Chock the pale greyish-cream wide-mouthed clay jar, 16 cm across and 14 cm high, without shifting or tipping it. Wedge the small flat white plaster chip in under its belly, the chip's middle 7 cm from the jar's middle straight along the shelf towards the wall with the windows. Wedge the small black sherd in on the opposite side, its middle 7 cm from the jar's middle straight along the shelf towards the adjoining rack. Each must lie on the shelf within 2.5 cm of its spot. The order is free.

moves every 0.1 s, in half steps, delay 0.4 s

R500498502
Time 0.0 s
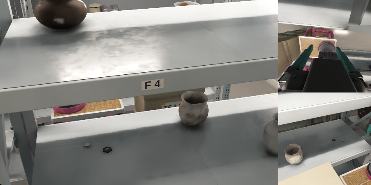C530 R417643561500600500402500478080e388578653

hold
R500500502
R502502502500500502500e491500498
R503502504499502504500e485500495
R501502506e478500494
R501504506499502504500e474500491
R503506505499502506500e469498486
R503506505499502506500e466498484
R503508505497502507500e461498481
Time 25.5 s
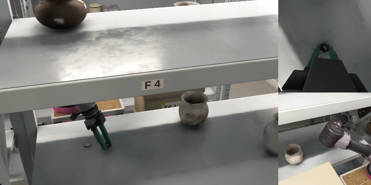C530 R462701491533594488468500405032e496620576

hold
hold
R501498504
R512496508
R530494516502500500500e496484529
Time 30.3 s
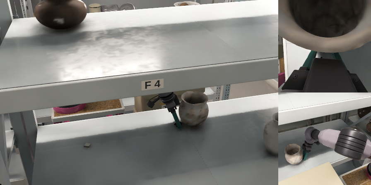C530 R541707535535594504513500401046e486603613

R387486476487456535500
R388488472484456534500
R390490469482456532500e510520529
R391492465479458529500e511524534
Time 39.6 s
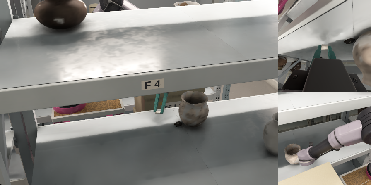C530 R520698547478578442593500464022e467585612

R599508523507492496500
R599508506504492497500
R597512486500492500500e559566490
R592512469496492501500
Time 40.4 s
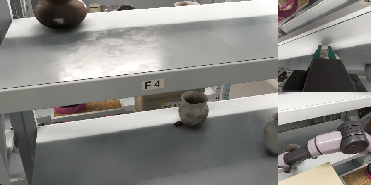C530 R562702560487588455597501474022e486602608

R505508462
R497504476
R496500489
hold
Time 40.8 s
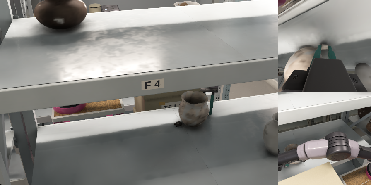C530 R577706549488586450598501478022e496617602

hold
R496500501498500500510
R496500501500500500508
R496500503500500500500
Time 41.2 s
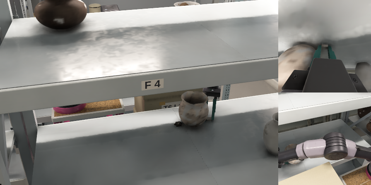C530 R578707543489585449598500478022e497619599

hold
R498498502
R500490510
R503478524
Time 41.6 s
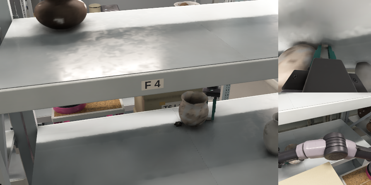C530 R578707543489585448598500478028e497619599

R509462545500498500500
R517452562500498500540
R521448573500496500540
R519452572500496500540
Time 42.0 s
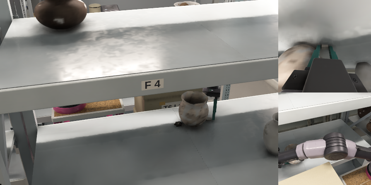C530 R578707543488585448598500478030e497619600

R514464556500498500540
R509478535500498500540
R504488518500500500540
R499494506500500500538
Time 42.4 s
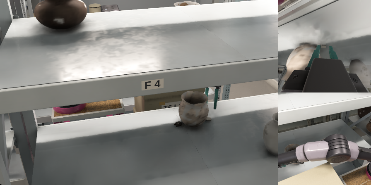C530 R582698555489585448598500480030e496617605

hold
hold
hold
hold
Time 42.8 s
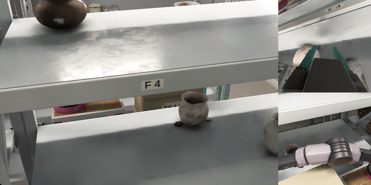C530 R584693564490585448598500482070e496618608

hold
hold
hold
hold
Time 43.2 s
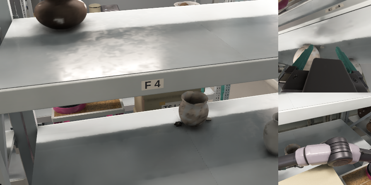C530 R585693564490585448598500482080e496618608

hold
hold
hold
hold
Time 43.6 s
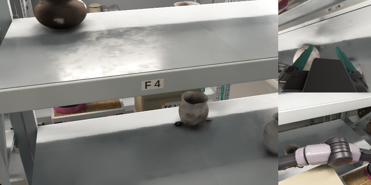C530 R585693564490585448598500482080e496618608

hold
hold
hold
hold
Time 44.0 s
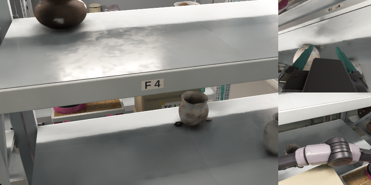C530 R585693564490585448598500482080e496618608

done
